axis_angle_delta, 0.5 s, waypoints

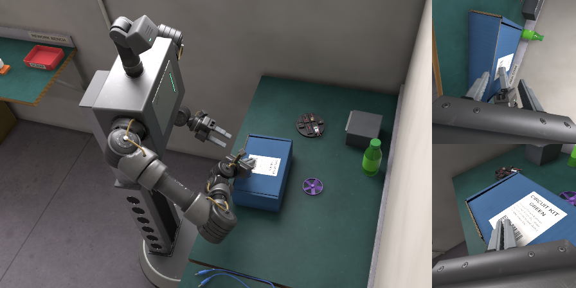R 400 42 115, 39 73 -56, 88 -47 0, 4. L 288 93 169, 88 -17 -44, 44 -3 90, 60. Base. Camera 696 -1057 1664, -23 59 -78, 97 21 -13

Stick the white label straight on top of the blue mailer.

right position: -0.5 -2.6 6.1; rotation: -0.88 0.48 0.01 0.5; gripper: 4.4
left position: 0.1 0.0 0.0; rotation: -0.47 0.80 0.37 0.1
base: 0.0 0.0 0.0
